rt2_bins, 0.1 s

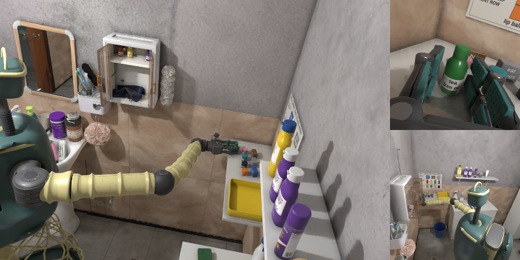R 1152 -257 1032, 88 -47 -5, -47 -88 0, 42. Base. Camera 14 -1268 2110, 52 65 -55, 82 -57 11

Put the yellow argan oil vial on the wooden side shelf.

0 117 134 133 128 128 130 160 128 128 128
